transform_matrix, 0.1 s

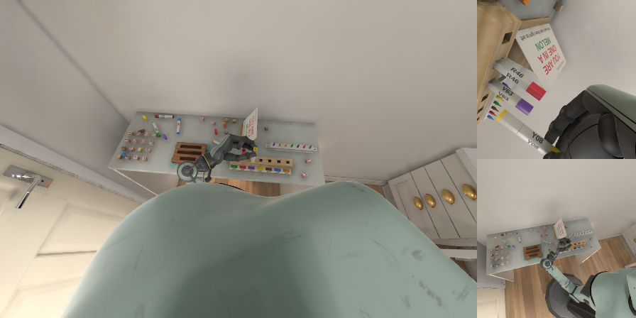R 333 -263 182, -62 -78 -2, 78 -62 0, 9, tips 20 41 149, 31 70 150, 9 69 150, -13 52 67. Base. Head -33 62. Camera 83 -35 739, 39 -25 -88, -54 -84 0
matrix: 0.009 0.785 -0.620 0.333 0.012 -0.620 -0.785 -0.263 -1.000 0.000 -0.015 0.182; gripper: 0.009; thumb: 0.020 0.041 0.149; index: 0.031 0.070 0.150; middle: 0.009 0.069 0.150; ring: -0.013 0.052 0.067
base: 0.000 0.000 0.000
head: -0.576 1.084

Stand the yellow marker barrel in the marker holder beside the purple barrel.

matrix: 0.004 0.790 -0.614 0.329 0.010 -0.614 -0.790 -0.309 -1.000 -0.003 -0.011 0.164; gripper: 0.000; thumb: 0.023 0.061 0.143; index: 0.029 0.059 0.146; middle: 0.008 0.059 0.146
